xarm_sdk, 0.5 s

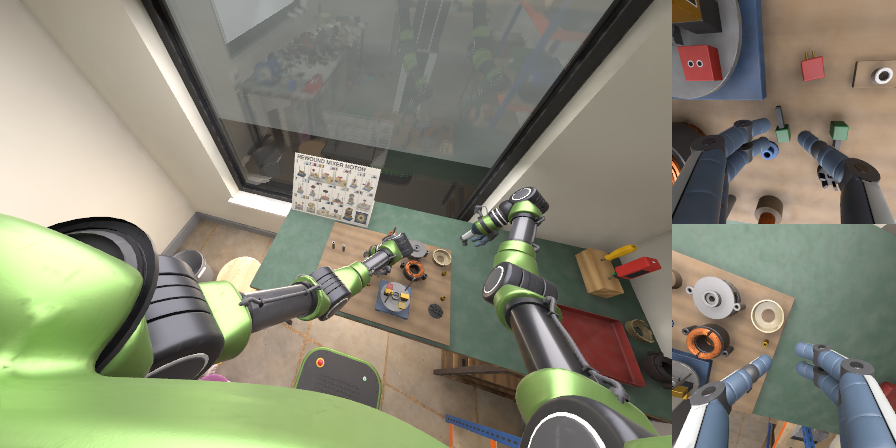R 669 -349 211, 1 -2 -100, 43 -90 2, 25, tips 0 -21 146, 12 20 147, -12 20 147. L 538 -38 45, -1 -12 -99, 11 99 -12, 29, tips 0 24 146, 12 -23 147, -12 -22 147. Base. Camera 105 19 960, 54 17 -82, 29 -96 0
right.set_servo_cartesian([669.0, -349.3, 211.1, 178.8, -0.3, 25.4])
right.set_gripper_position(165)
right.move_thumb(0.0, -21.5, 145.6)
right.move_index(11.5, 20.2, 146.6)
right.move_middle(-11.5, 20.2, 146.6)
left.set_servo_cartesian([537.8, -37.7, 44.7, -173.1, 0.1, 173.9])
left.set_gripper_position(198)
left.move_thumb(0.0, 23.8, 145.6)
left.move_index(11.5, -22.9, 146.9)
left.move_middle(-11.5, -22.4, 146.9)
base.move(0.0, 0.0, 0.0)

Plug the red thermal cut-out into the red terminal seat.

right.set_servo_cartesian([668.8, -349.1, 211.3, 178.8, -0.3, 25.4])
right.set_gripper_position(169)
right.move_thumb(0.0, -21.0, 145.6)
right.move_index(11.5, 20.1, 146.5)
right.move_middle(-11.5, 20.1, 146.5)
left.set_servo_cartesian([496.8, -15.9, 65.4, -174.7, 0.6, 199.1])
left.set_gripper_position(197)
left.move_thumb(0.0, 23.9, 145.6)
left.move_index(11.5, -23.1, 146.8)
left.move_middle(-11.5, -22.6, 146.8)
base.move(0.0, 0.1, 0.0)
